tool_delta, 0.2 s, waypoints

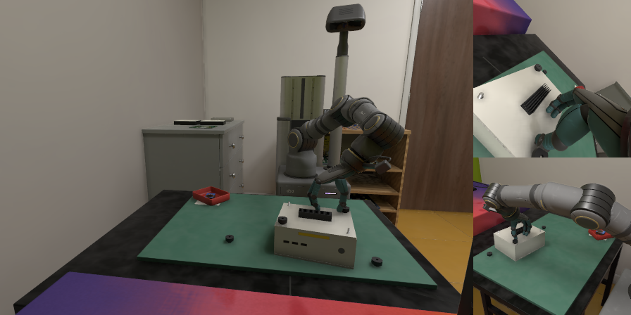R 223 251 586, 0 100 0, -95 0 30, 38, tips 12 11 104, 20 61 105, 6 62 105. Base. Camera 1010, 0 21 98, 100 0 0

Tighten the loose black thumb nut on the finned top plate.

R500500500500500500495t501504500i500500500m500500500 B500500500
